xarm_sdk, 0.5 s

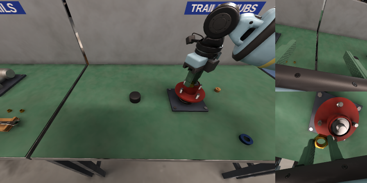R 536 -205 154, 1 1 -100, 51 -86 0, 29. L 330 445 389, 92 -9 -38, -9 -100 2, 110. Base. Camera 208 2 427, 70 1 -71, 2 -100 0
right.set_servo_cartesian([535.9, -204.9, 153.5, 180.0, -1.0, 30.7])
right.set_gripper_position(226)
left.set_servo_cartesian([330.1, 445.0, 388.6, 176.7, -67.7, -2.0])
left.set_gripper_position(850)
base.move(0.0, 0.0, 0.0)

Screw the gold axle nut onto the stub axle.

right.set_servo_cartesian([541.1, -231.5, 163.2, 179.8, -1.0, 29.8])
right.set_gripper_position(0)
left.set_servo_cartesian([329.9, 444.9, 389.4, 176.7, -67.7, -2.0])
base.move(0.0, -0.1, 0.0)
